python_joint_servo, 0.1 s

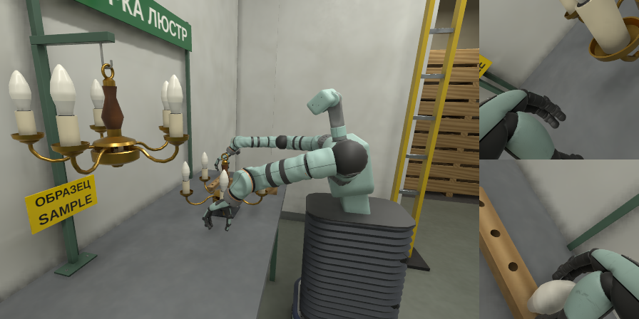R joints 86 52 -62 60 96 -63 26, 734 -240 67, 0 0 -100, 95 31 0, 46, tips 12 10 104, 20 69 105, 6 68 105. L joints 49 113 -53 108 104 -37 30, 498 482 86, 0 -1 -100, -100 0 0, 45, tips 12 -10 104, 20 -68 105, 6 -68 105. Torso joints 154. Base. Camera 248 1170 498, 25 -94 -24, -97 -26 2
right.servo_j([1.509, 0.907, -1.089, 1.043, 1.670, -1.099, 0.454])
right.gripper.move(0.046)
right.move_thumb(0.012, 0.010, 0.104)
right.move_index(0.020, 0.069, 0.105)
right.move_middle(0.006, 0.068, 0.105)
left.servo_j([0.858, 1.980, -0.922, 1.878, 1.813, -0.651, 0.520])
left.gripper.move(0.045)
left.move_thumb(0.012, -0.010, 0.104)
left.move_index(0.020, -0.068, 0.105)
left.move_middle(0.006, -0.068, 0.105)
torso.move(0.154)
base.move(0.000, 0.000, 0.000)

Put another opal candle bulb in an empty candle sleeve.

right.servo_j([1.500, 0.906, -1.090, 1.047, 1.662, -1.088, 0.454])
right.move_thumb(0.012, 0.011, 0.104)
right.move_middle(0.006, 0.069, 0.105)
left.move_thumb(0.012, -0.011, 0.104)
left.move_index(0.020, -0.069, 0.105)
left.move_middle(0.005, -0.068, 0.105)
